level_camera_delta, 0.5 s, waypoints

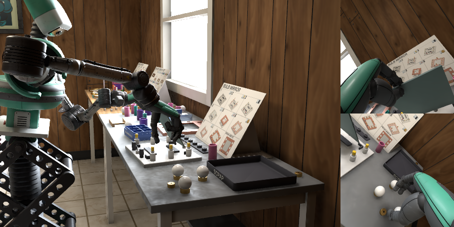R -17 307 1173, 0 100 0, 90 0 44, 43, tips 15 18 124, 24 76 126, 6 76 125, -10 40 66, -21 39 60. L -55 268 1514, 71 67 22, -60 74 -32, 0, tips 15 -35 123, 23 -47 125, 6 -48 125, -10 -43 56, -22 -41 51. Base. Camera 1222, 0 19 98, 100 1 0

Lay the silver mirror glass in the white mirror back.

R500499500500500500499t500500500i500500500m500500500r500500499l500500500 L499497500500500500501t507464482i493522487m497522484r500500500l501501500 B500500500
